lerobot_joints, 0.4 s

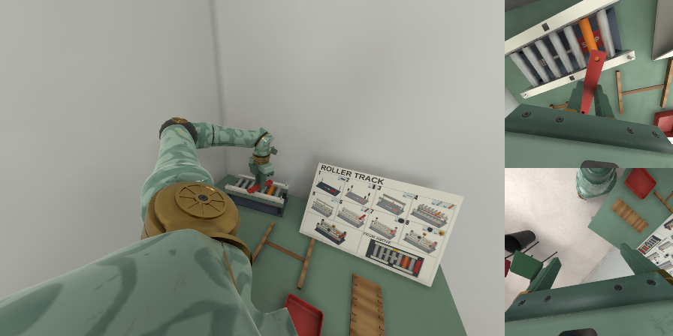R joints 147 35 -99 96 -96 133 -165, 379 -161 1319, 0 0 -100, 0 100 0, 110. L joints 72 100 -81 91 -112 89 -20, 307 628 956, 0 0 -100, 27 -96 0, 21. Torso joints 345. Base. Head 72 32. Camera 92 86 1404, 27 81 -53, 95 -31 0
{"right_j1.pos": 146.7, "right_j2.pos": 34.8, "right_j3.pos": -99.0, "right_j4.pos": 95.9, "right_j5.pos": -96.1, "right_j6.pos": 133.4, "right_j7.pos": -165.4, "right_grip.pos": 100, "left_j1.pos": 72.0, "left_j2.pos": 100.3, "left_j3.pos": -81.3, "left_j4.pos": 91.0, "left_j5.pos": -111.8, "left_j6.pos": 88.7, "left_j7.pos": -19.8, "left_grip.pos": 19, "t1.pos": 344.9, "forward.pos": 0.0, "left.pos": 0.0, "turn_left.pos": 0.0, "pan.pos": 71.7, "tilt.pos": 31.7}

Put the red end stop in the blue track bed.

{"right_j1.pos": 146.7, "right_j2.pos": 34.8, "right_j3.pos": -99.0, "right_j4.pos": 95.9, "right_j5.pos": -96.1, "right_j6.pos": 133.5, "right_j7.pos": -165.4, "right_grip.pos": 100, "left_j1.pos": 73.2, "left_j2.pos": 82.6, "left_j3.pos": -74.5, "left_j4.pos": 74.6, "left_j5.pos": -121.0, "left_j6.pos": 98.3, "left_j7.pos": 6.9, "left_grip.pos": 0, "t1.pos": 344.9, "forward.pos": 0.0, "left.pos": -0.1, "turn_left.pos": 0.0, "pan.pos": 71.7, "tilt.pos": 31.7}
